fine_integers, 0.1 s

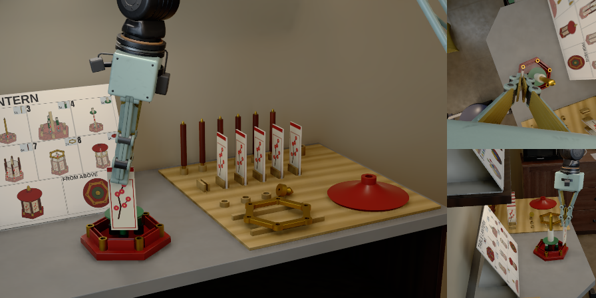R 715 447 186, 10 17 -98, 89 -45 1, 2. Camera -580 852 675, 86 -41 -31, -44 -90 0
71453,44681,18570,-25884,-15934,-2603,235

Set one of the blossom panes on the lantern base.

72412,44941,16870,-25611,-15966,-2723,0
